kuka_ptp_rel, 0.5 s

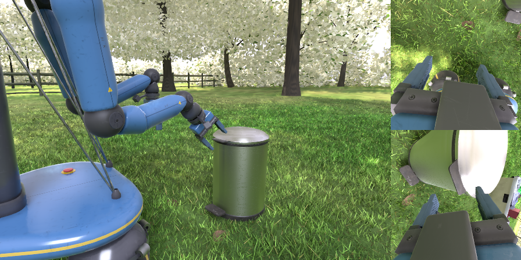R joints -17 1 99 -18 -59 -61, 584 -121 371, 70 -5 -71, 70 -12 70, 78. L joints -5 7 107 0 -115 5, 464 184 393, 0 0 -100, 0 -100 0, 94. Torso joints 209. Camera -70 -820 610, 60 77 -21, 79 -62 0

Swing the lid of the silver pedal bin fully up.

R: PTP_REL {A1 -1.07, A2 0.28, A3 -1.31, A4 0.61, A5 4.12, A6 -5.23}
R: GRIP(75.0)
